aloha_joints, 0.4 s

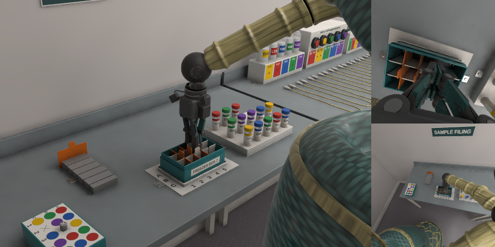R joints 130 26 45 109 -59 -59 47, 693 -75 85, 0 0 -100, 23 -97 0, 1. Torso joints 557. Base. Camera -213 491 669, 77 -46 -44, -50 -87 3
[2.270, 0.451, 0.790, 1.897, -1.032, -1.037, 0.815, 0.01, 0.557, 0.000, 0.000, 0.000]

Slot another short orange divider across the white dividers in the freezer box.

[2.271, 0.452, 0.790, 1.897, -1.031, -1.038, 0.813, 0.13, 0.557, 0.000, 0.000, 0.000]
